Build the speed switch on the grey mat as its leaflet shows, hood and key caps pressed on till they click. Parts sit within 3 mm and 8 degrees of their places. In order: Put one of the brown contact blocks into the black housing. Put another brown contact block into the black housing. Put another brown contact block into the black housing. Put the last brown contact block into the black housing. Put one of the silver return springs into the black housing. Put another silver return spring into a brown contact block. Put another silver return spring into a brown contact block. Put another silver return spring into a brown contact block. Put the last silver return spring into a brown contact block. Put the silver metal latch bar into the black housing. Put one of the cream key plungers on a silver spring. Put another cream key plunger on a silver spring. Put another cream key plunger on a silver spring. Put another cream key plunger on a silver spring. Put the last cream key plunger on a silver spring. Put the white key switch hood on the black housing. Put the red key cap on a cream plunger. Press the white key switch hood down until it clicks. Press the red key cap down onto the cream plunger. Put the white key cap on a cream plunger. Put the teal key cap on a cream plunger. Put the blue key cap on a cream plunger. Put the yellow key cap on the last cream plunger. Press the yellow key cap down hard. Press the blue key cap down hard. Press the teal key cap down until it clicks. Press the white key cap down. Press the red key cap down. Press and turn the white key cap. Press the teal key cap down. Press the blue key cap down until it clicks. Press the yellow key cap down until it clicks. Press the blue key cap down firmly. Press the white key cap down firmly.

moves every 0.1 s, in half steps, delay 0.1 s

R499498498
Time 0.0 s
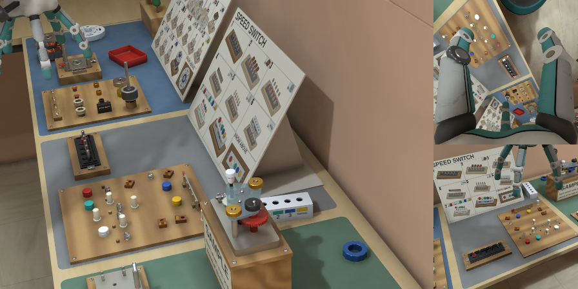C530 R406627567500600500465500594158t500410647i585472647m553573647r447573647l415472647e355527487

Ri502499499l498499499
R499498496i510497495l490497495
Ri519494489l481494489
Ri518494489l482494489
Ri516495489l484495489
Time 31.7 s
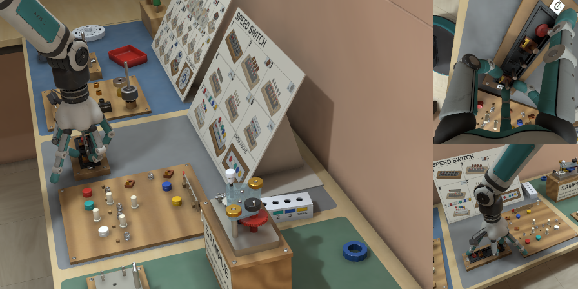C530 R412702597500600501599500483030t500477633i606466635m514519633r486519633l393465635e378566534

Ri501499498
Ri501498498
Ri501498497
R499498496t500499500i501498497m500501500
R501486496i501498497
R504472494i502498496
R524458490i504498494
R549454482500492500500i505499495l498499498
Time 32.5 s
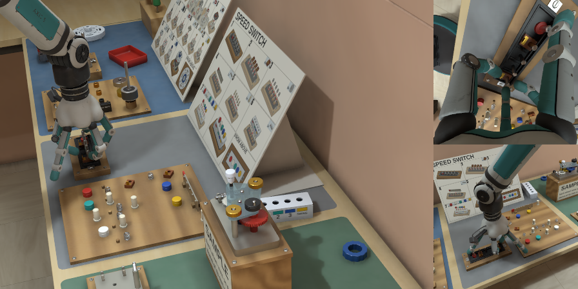C530 R412700596500600500599500483032t500476633i605465636m514519633r486519633l393465635e378564533

R574466474500466500500l496499496
R587482470500438500500i504499498l495499496
R593494468499422498500l496499496
R592502466499416498500i502500499
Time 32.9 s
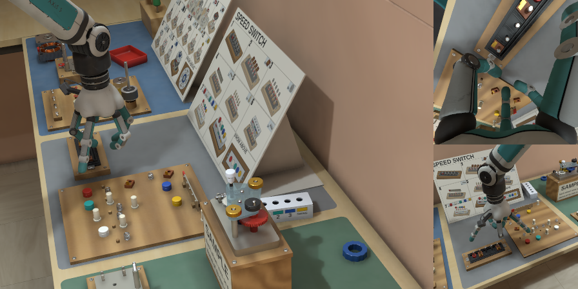C530 R427693592500600500600500509032t500476633i611464630m514519633r486519633l390464632e384563528

R590504467500416500500l499499498
R586504468500416500500
R579506472499424498500
R568510476499436498500l500500501
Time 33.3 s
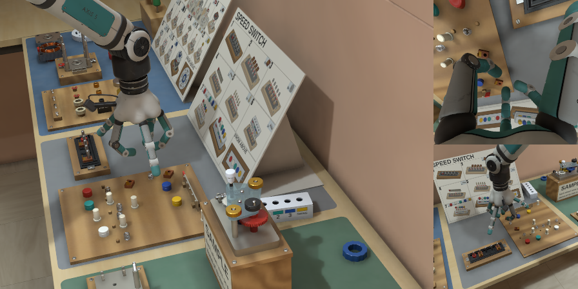C530 R448694585499600500574500567032t500476633i613464629m514519633r486519633l388464629e394568524

R545512483501454497500
R522514489502470499500l499500500
R506510494500484500500
hold
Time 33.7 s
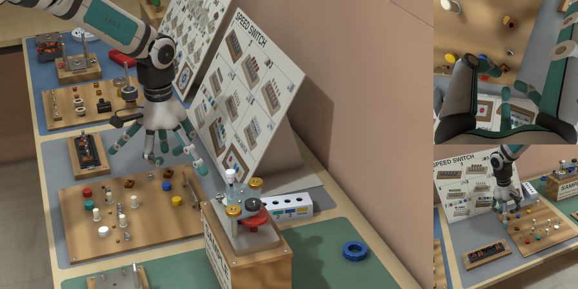C530 R459697581500600500544500590032t500476633i613464629m514519633r486519633l387463629e400574523

R499498498
hold
hold
R499506498
R497518499
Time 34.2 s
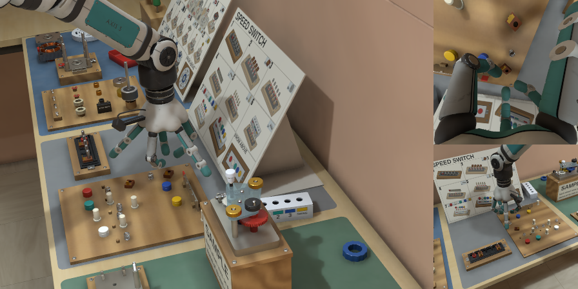C530 R459698581500600500542500591032t500476633i613464629m514519633r486519633l387463629e400575523

R497528499
R499532498
R499528498
R499522496
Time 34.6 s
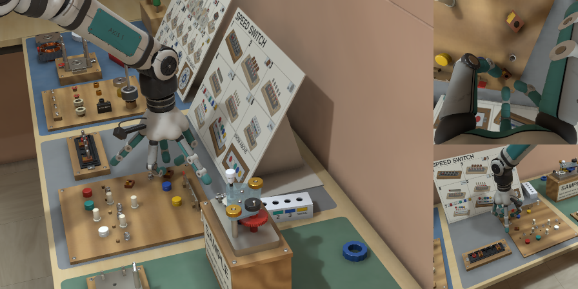C530 R459704581500600500542500591032t500476633i613464629m514519633r486519633l387463629e401578525

R499514496
R499510496
R499504498
Rr499501500
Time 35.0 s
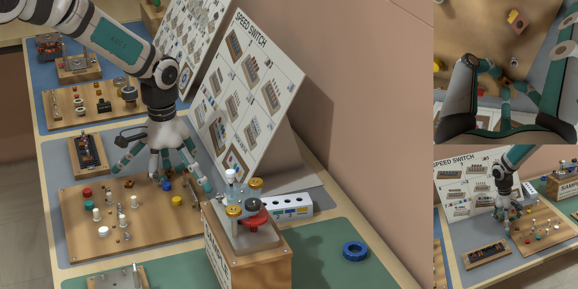C530 R459708581500600500542500591031t500476633i613464629m514519633r487519633l387463629e402581525

hold
Rm501500500
Rt500501500m500499500r499500500
R497500499t500504500m498497500r502497500
R497496499t500505500m497496500r503496500
Rt500504500
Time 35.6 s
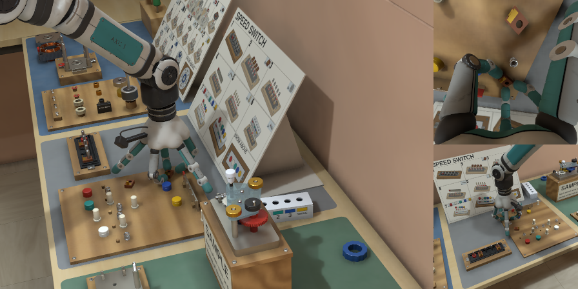C530 R459708581500600500542500591028t500478632i613464629m513518632r487518632l387463629e402581525

Rt500504500m497496500r503496500
Rt500502500m497496500r503496500
Rt500500499m500499499r500499499
Rt500501498i498500502m499499498r501499498l502501502
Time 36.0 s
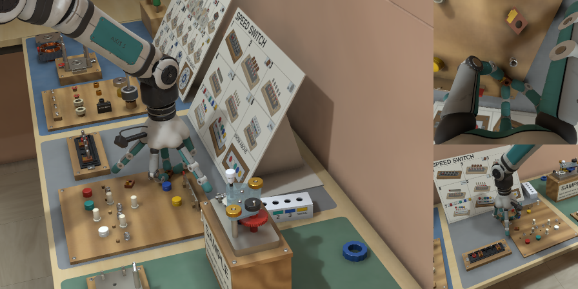C530 R459708581500600500542500591021t500481633i613464629m511515633r489515633l387463629e402581525

Rt500502498i496501504l504501503
Rt500504499i495501504m499498499r501498499l504501504
Rt500503499i496501504l503501503
R497486499
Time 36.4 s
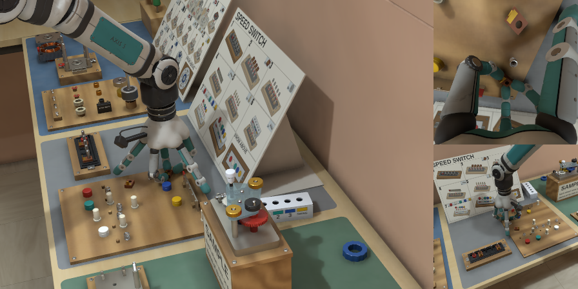C530 R459708581500600500542500591021t500481632i608465634m511515632r489515632l392465634e402581525

R496472499
R481458506
R461446517500502500500i499500501m498498499
R436448531499518498500
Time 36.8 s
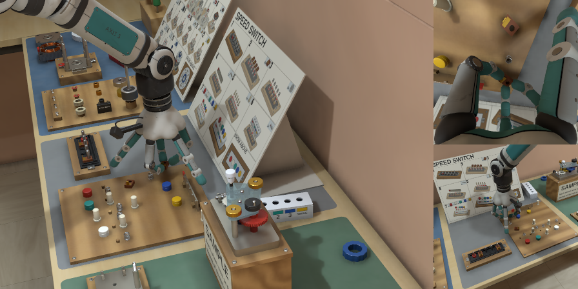C530 R456701583500600500542500591020t500482632i607465634m511515633r489514632l394465635e400577525

R417464543500536500500
R405480550500552500500
R399490552500562500500
R397492552503566501500
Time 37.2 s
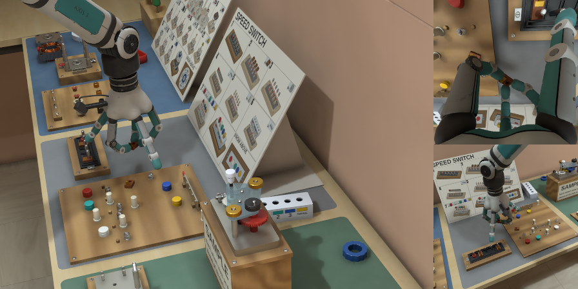C530 R437695593501600500568500573020t500482632i606465635m511515633r489514632l394465635e390569528

R397494552503570501500i501500499m498498498r501500500
R405496550501564502500
R415498544501552502500
R440506530500538500500
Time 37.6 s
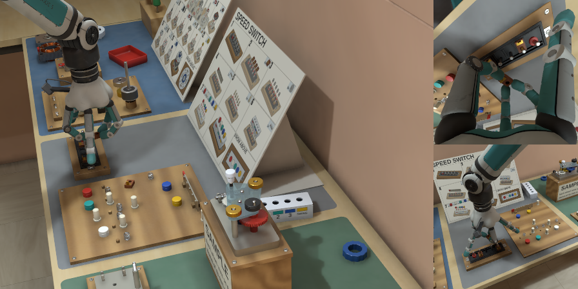C530 R415694605501600500595499532020t500482632i604466637m511515633r489514632l394465635e379566534

R467512515500524500500
R487510504
R497504499503502501500
hold
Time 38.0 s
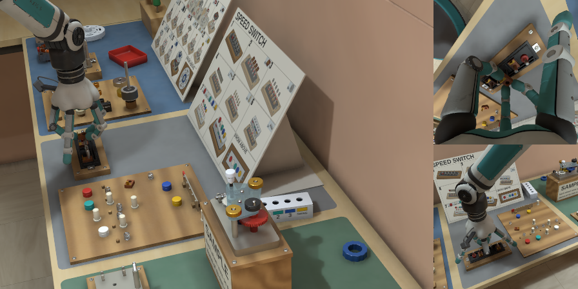C530 R409696608501600500599499517020t500482632i604466637m511515633r489514632l394465635e375568537

hold
R499496496500512500500
R500498494500522500500
R501498496500516500500
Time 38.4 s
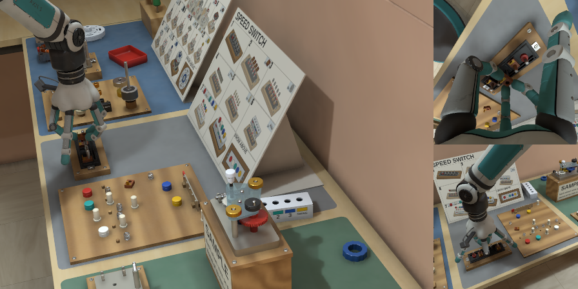C530 R409696608500600500599500511020t500482632i604466637m511515633r489514632l394465635e375568537

R499500498
R499502498
R499506496
R499508496
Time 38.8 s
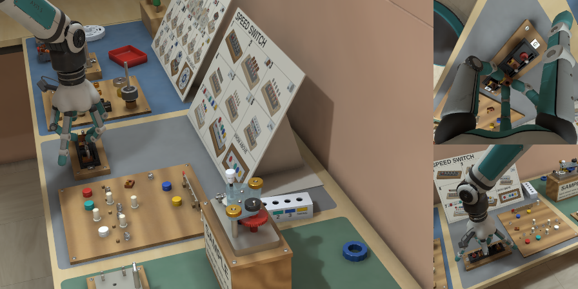C530 R409697608500600500600500506020t500482632i604466637m511515633r489514632l394465635e375568537

R499508498
R499508498
R499508498
hold
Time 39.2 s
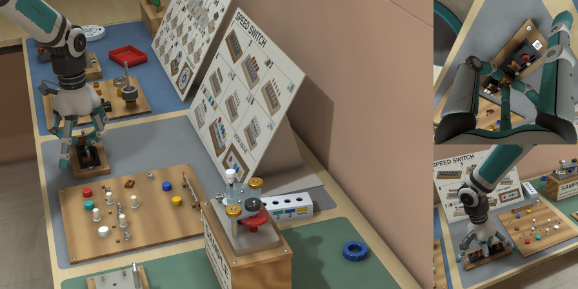C530 R409700608500600500600500506020t500482632i604466637m511515633r489514632l394465635e376570537

hold
hold
R497504499t500501499r501500500
R497510499
R499510496t500501500i504499496l498499498
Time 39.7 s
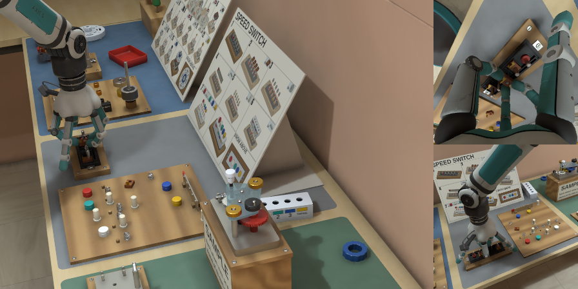C530 R409701608500600500600500506020t500482632i604466637m511515633r489514633l394465635e376570538

R499504498i505499496m499498499
R499500498l497499498
Ri505498495
Rl497499497
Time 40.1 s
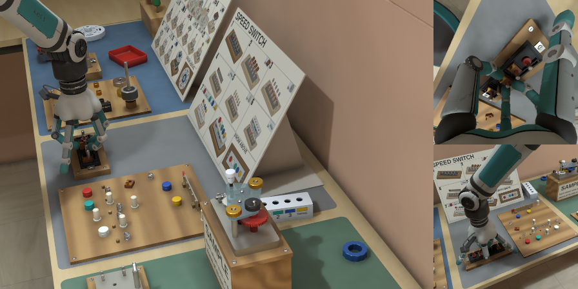C530 R409702608500600500600500506021t500481633i606466636m511515633r489515633l394465635e376572538

Ri504499497m499499499
Rt500501499i504499497l500500499
Rt500501500i502500499r501500500l500500501
Rt500499500i499500501m501500500r500501500
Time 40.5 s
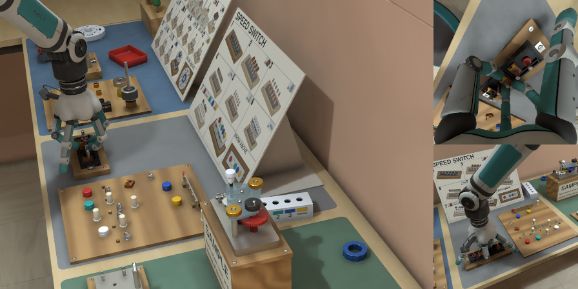C530 R409702608500600500600500506021t500481633i607465634m511515633r489515633l391465633e376572538

Rm501501500r499501500l501500501
Rt500499500r499501500l501500501
Rt500498500m501501500r499501500
Rt500497500m502503500r498503500
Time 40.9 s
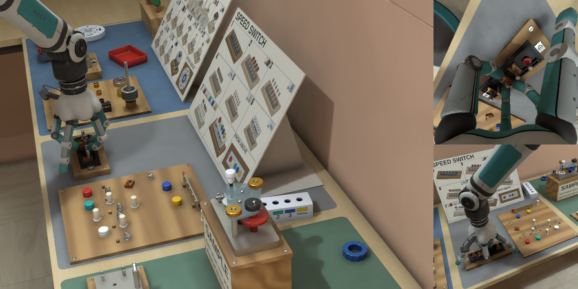C530 R409702608500600500600500506023t500480633i606465635m512516633r489516633l392465633e376572538

Rt500497500i501500499r498503500l499500499
Ri504499497l497499497
Ri505498495l496499497
Ri505498495l496499497
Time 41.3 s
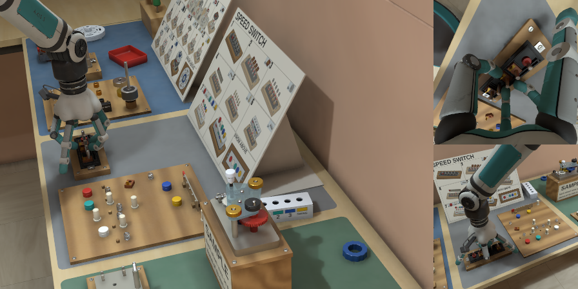C530 R409702608500600500600500506029t500477633i607465634m514518633r487518633l391464633e376572538

hold
Rl499500499
Ri501500499
Ri501500499
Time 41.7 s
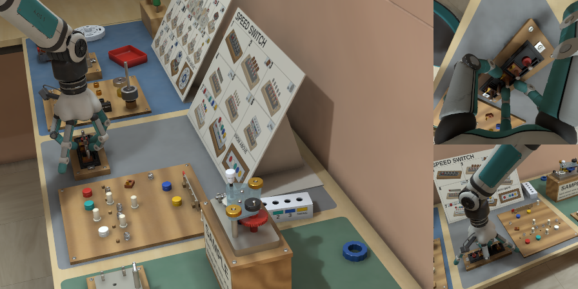C530 R409702608500600500600500506030t500477633i612464630m514519633r487519633l388463630e376572538

Rt500499500m500501500r499501500l498499498
R499486496
R502472493
R516458478t500500499l499500499
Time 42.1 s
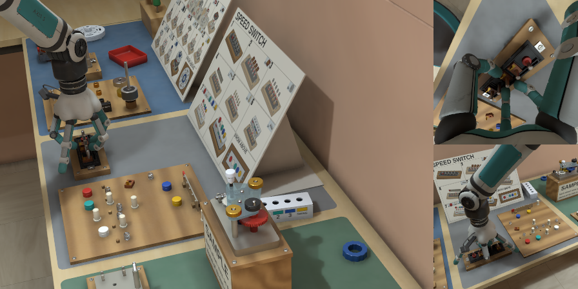C530 R409701608500600500600500506031t500476633i613464629m514519633r486519633l388463630e376571538

R531454459500492500500
R545466443500464500500
R554482434498434501500
R557494429498420501500
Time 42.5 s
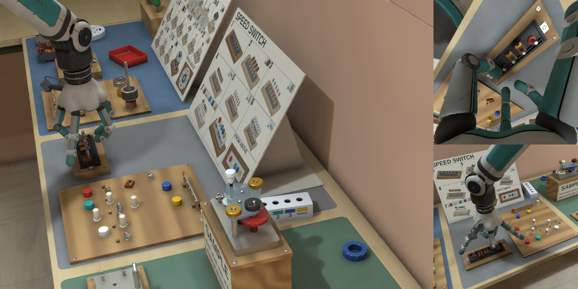C530 R416693600500600501598499519032t500476632i613464629m514519633r486520633l388464630e378563532

R555502430500418500500
R554504432500416500500l498499498
R552504433499414498500
R547506438499422498500
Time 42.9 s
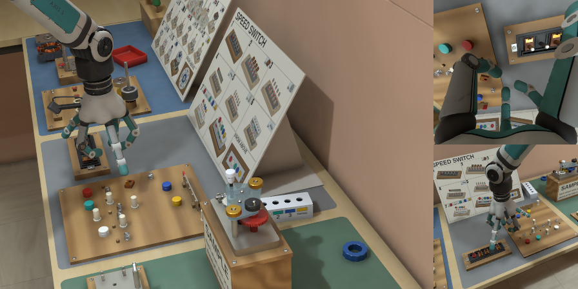C530 R428694585500600500568500573032t500476632i613464629m514519633r486520633l389464631e385560525

R540510449500432500500
R526514464500450500500
R513514481499468498500
R504508492499484498500
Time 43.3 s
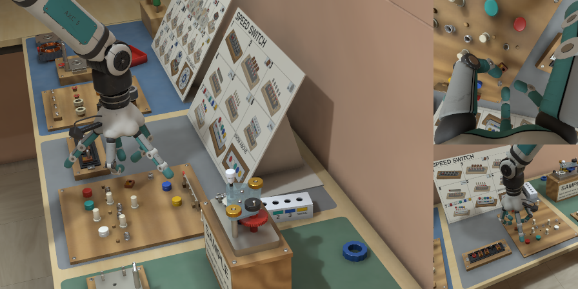C530 R437696574500600501524500597032t500476632i613464629m514519633r486520633l387463629e390560520

hold
R499498498500500500500
hold
hold
R497508499
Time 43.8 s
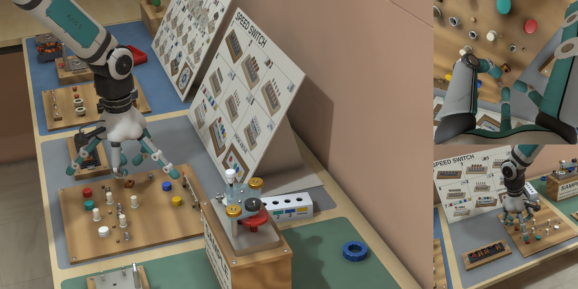C530 R438698573500600500516500599032t500476632i613464629m514519633r486520633l387463629e391561521

R497520499500498500500
R499528498
R499530498500498500500
R499530496
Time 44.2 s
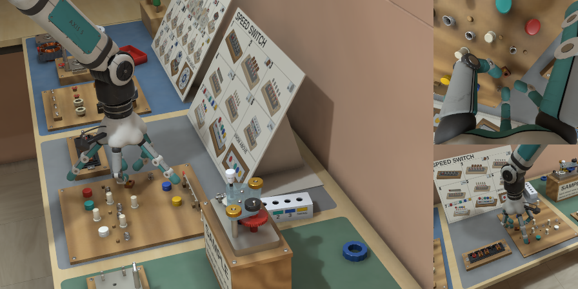C530 R438702573500600500515500599032t500476632i613464629m514519633r486520633l387463629e392563522

R499522498
R499516498
R497510499
hold
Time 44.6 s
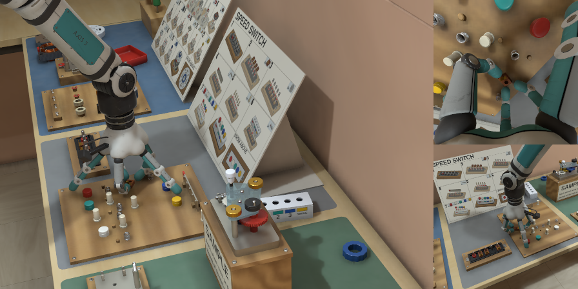C530 R438708573500600500515500599032t500476632i613464629m514519633r486519633l387463629e394567524

R499502496
hold
Rm501501500
Rm500499500
R497500497t500504500m498497500r502497500
R497498497r503496500
Rt500504500m497496500
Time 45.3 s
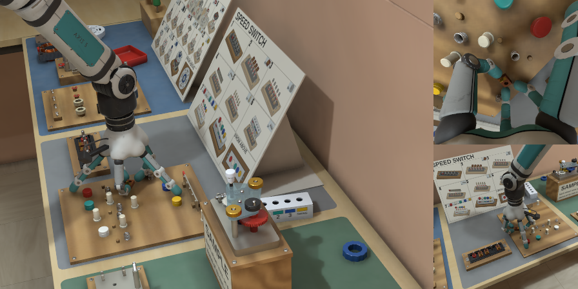C530 R438708574500600500515500599030t500477632i613464629m514518632r486519632l387463629e394567524

R499498496t500504500m497496500r503496500
Rt500504500r503496500
Rt500499500m499500500r500499500
R499498496t500501498i498500502m499499498r501499498l502501502
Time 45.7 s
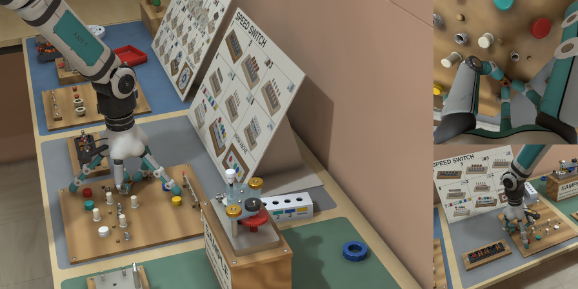C530 R438708573500600500515500599021t500481633i613464629m511515633r489515633l387463629e394567524

Ri497501503l504501504
R499498498t500503499i496501504m499498499r501498499l505502504
Ri494502505l504501504
R497486499i494502505
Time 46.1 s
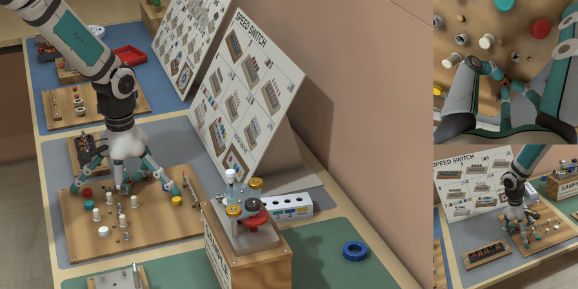C530 R438708573500600500515500599021t500481632i610464631m510514632r489515632l391464632e394567524

R496472499i495502504
R487456513i495502503l501500500
R471444528500504500500
R452448547500528500500m499500500r502498498l502501502
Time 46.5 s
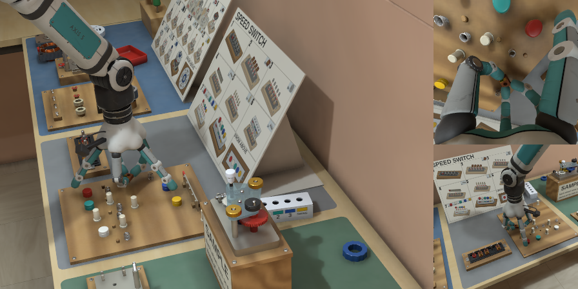C530 R437702574500600500515500599020t500482632i604466637m510514632r489515633l393465635e391564523

R440464561500560500500i500500501l504502503
R435480567500578500500
R435490565501582502500l501501501
R438494562501580502500l501500501
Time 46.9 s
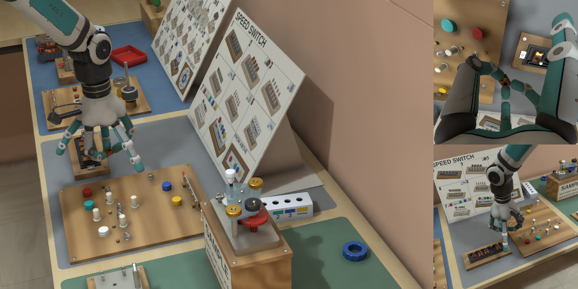C530 R424694588501600500552500586020t500482632i603467638m510514632r489515633l397467638e383561527

R443498558500574500500i501500499
R453502549502562499500l501500500
R469510527502544499500
R487512511500528500500i499500500
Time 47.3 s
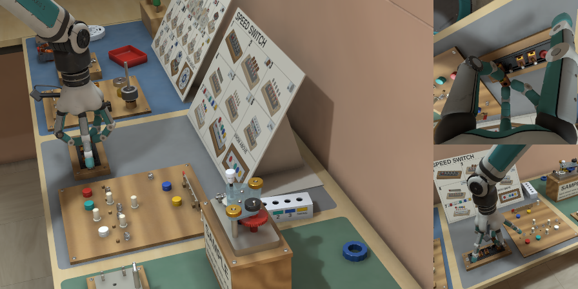C530 R412694601500600499589500545020t500482632i603467638m510514632r489515633l398467638e377564533

R496506501l501500500
R499500498503502501500
hold
hold
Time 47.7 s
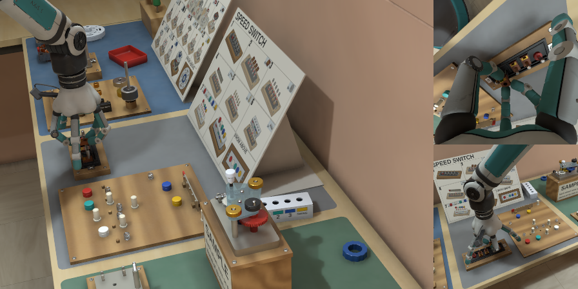C530 R410696602500600500594500534020t500482632i602467638m510514632r489515633l399467638e376565534

R497498499500486500500
R498498501500476500500
R498498501500482500500
R499500498
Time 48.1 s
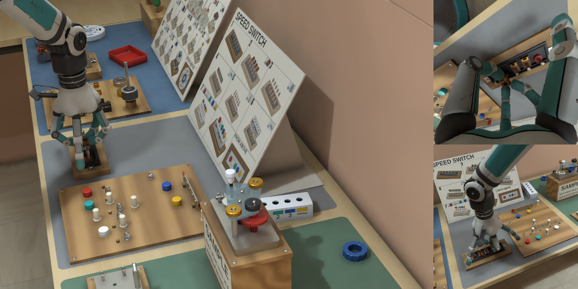C530 R410696603500600500591500542020t500482632i602467638m510514632r489515633l399467638e376565534

R499502496
R499504496
R499508498
R499508498
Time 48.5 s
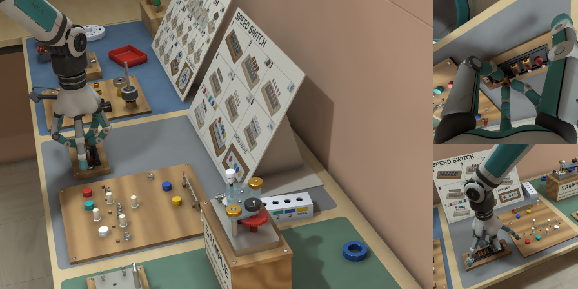C530 R410697603500600500589500545020t500482632i602467638m510514632r489515633l399467638e376566535

R499508498
R499508498
hold
hold
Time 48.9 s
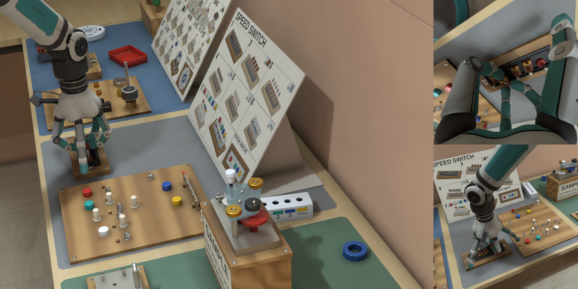C530 R410700603500600500589500545020t500482632i602467638m510514632r489515633l399467638e377568536

hold
R497504497l499500500
R497510499i502499499l497499499
R499510498t500501499i503499498m500500501l497499498
R499506498i503499498r502498499l497499498
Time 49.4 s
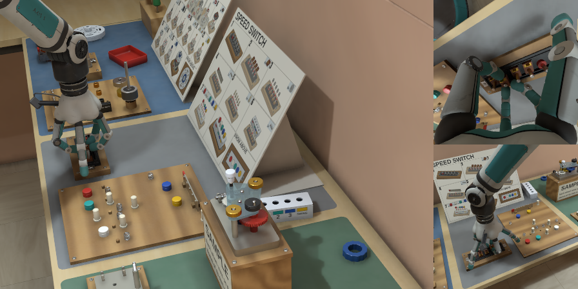C530 R410701603500600500589500545020t500482632i602467638m510514632r489515633l398466637e377569536

Ri503499498l497499498
Ri503499498m500500499l497499498
Rr501499499l498500498
Ri502499499l497499497
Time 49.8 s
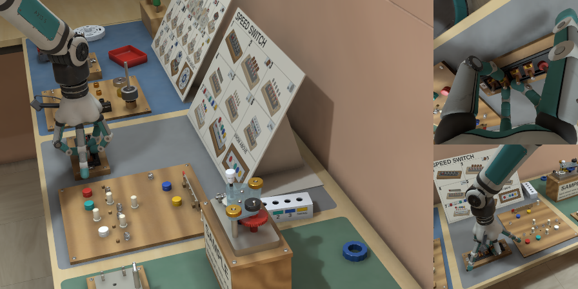C530 R410702603500600500589500545021t500482632i606466635m510515633r489515633l393465635e377569536

Rl497499497
Rt500501500i499500500r500499500l497499498
Rt500499500r500500501l498499499
Rm501501500r500501500
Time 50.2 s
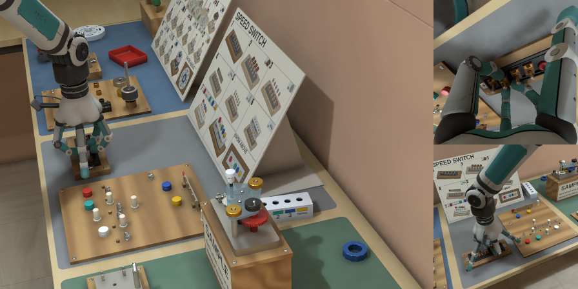C530 R410702603500600500589500545021t500482632i607465635m510515632r489516633l394466636e377569536

Rt500498500i501500499r499501500
Ri501500499m501502500r499501499
R499498496t500497500i501500499m502503501r498503500
Rt500497500i503499498m503503500r498503500l496499497
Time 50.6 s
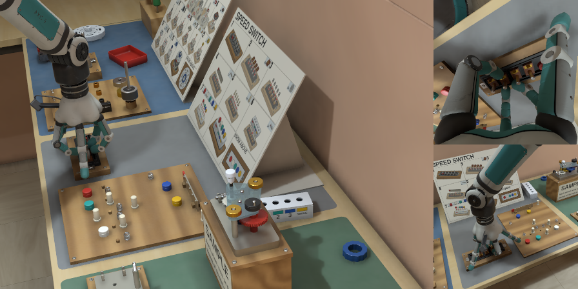C530 R410702603500600500589500545024t500479632i601467639m511516632r488517633l394465635e377569536

Ri511496491l495499496
hold
Ri507498494m500501500l496499496
Ri504499496
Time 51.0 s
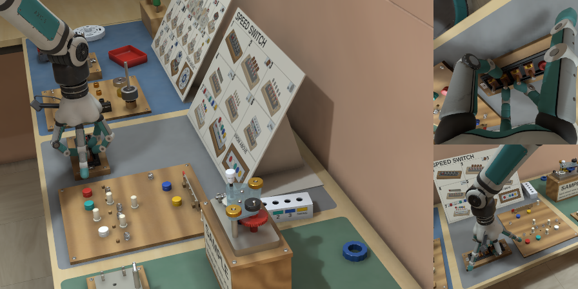C530 R410702603500600500589500545030t500477633i608465633m514518633r486519633l390464632e377569536

hold
Rl496499496
Rl496499496
R499496498i501500499
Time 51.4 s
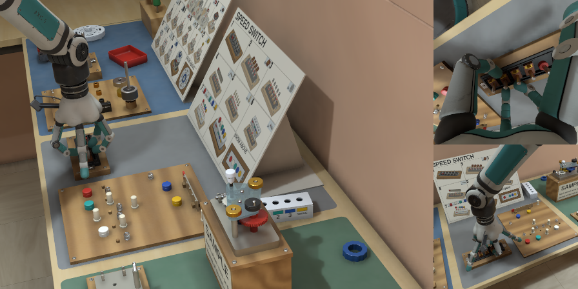C530 R410702603500600500589500545031t500477632i612464630m513519633r486519633l390465632e377569536

R499486498
R499470498
R497452497
R497440497
